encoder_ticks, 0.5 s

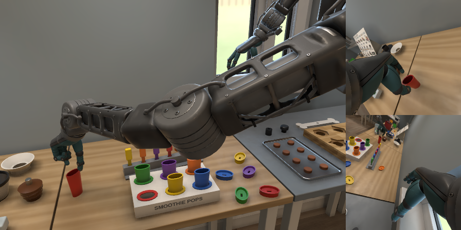R joints 2 138 -39 139 36 4 70, 355 -379 293, 0 0 -100, 91 42 0, 96, tips 15 -12 123, 21 106 124, 4 106 125, -13 107 122. L joints 56 27 -59 51 48 -46 17, 736 268 118, -1 1 -100, -100 10 1, 28, tips 15 -17 124, 15 -77 126, 6 -43 74, -10 -40 66. Torso joints 523. Base. Camera 150 740 568, 41 -82 -40, -90 -43 -4
2076,3623,1609,3624,2463,2090,2844,96,15,-12,123,21,106,124,4,106,125,-13,107,122,2687,2356,1381,2626,2595,1520,2237,28,15,-17,124,15,-77,126,6,-43,74,-10,-40,66,523,0,0,2048

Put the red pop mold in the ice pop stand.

2076,3623,1609,3624,2463,2091,2844,96,15,-12,123,21,106,124,4,106,125,-13,107,122,2691,2331,1381,2575,2582,1546,2239,29,15,-17,124,15,-78,126,6,-44,74,-10,-41,66,523,0,0,2048
